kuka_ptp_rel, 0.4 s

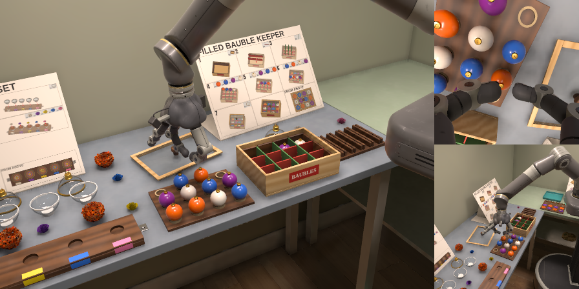R joints -51 53 -29 87 16 56 -9, 588 319 895, 0 -1 -100, 100 8 0, 13, tips 0 -19 158, 30 124 157, 0 17 161, -30 125 157. Torso joints 822. Base. Camera -213 811 1455, 70 -51 -49, -62 -78 -7

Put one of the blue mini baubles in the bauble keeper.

PTP_REL {A1 0.33, A2 3.42, A3 2.05, A4 -5.50, A5 -1.70, A6 1.06, A7 -2.31}
GRIP(12.6)
